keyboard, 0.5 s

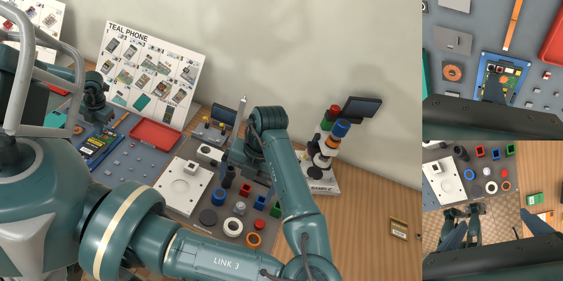R 170 622 475, 0 100 0, 92 0 -40, 110. L -280 857 839, 0 100 0, 91 0 -41, 0. Base. Camera 1675, 10 71 70, 99 -14 0

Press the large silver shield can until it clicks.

L> f10 s1
